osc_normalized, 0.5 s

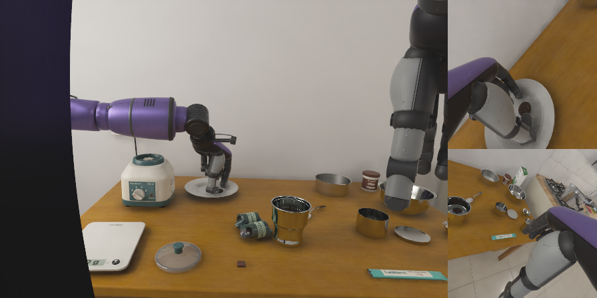R 612 -159 315, 0 0 -100, 100 0 0, 168, tips 26 -19 216, 37 182 218, 7 183 219, -22 184 213, -49 181 180. L 864 527 16, 0 0 -100, -91 -42 0, 26, tips 29 -45 196, 29 -119 198, 11 -76 130, -17 -71 116, -37 -68 104. Camera 138 -232 439, 68 69 -23, 72 -70 3

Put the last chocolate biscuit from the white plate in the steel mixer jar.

[0.000, 0.000, 0.000, 0.000, 0.000, 0.000, -1.00, 0.000, 0.000, 0.000, 0.000, 0.000, 0.000, 0.000, 0.000, 0.000, 0.000, 0.000, 0.000, 0.000, 0.000, 0.000, 0.002, -0.003, -0.076, 0.000, 0.000, 0.000, 0.69, 0.000, 0.000, 0.000, 0.000, 0.000, 0.000, 0.000, 0.000, 0.000, 0.000, 0.000, 0.000, 0.000, 0.000, 0.000]
